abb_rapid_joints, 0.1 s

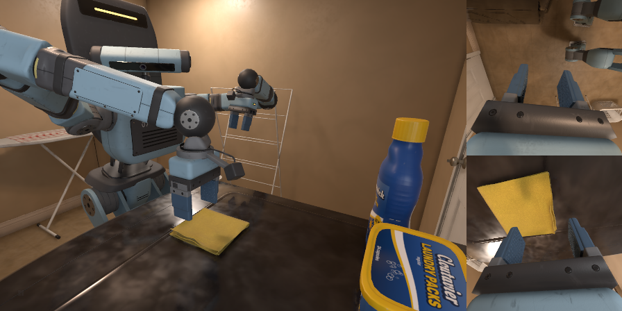R joints -53 136 42 86 -62 73 -153, 663 -407 1128, 1 0 -100, 0 -100 0, 71. L joints 95 29 -76 108 -76 90 -18, 499 48 1200, -4 -25 -97, -99 17 0, 49. Torso joints 319. Camera 956 -762 1369, -49 82 -29, 86 52 2
T_ROB_R: MoveAbsJ [-53.5,136.3,42.0,86.0,-62.1,72.6,-153.0], vmax, fine, tool0;
T_ROB_R: g_MoveTo 71.3;
T_ROB_L: MoveAbsJ [94.6,29.0,-76.3,108.2,-76.2,89.6,-18.3], vmax, fine, tool0;
T_ROB_L: g_MoveTo 49.1;
Set_torso [318.8];

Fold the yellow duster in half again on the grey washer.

T_ROB_R: MoveAbsJ [-47.7,131.7,39.8,94.0,-63.8,73.5,-150.1], vmax, fine, tool0;
T_ROB_R: g_MoveTo 78.5;
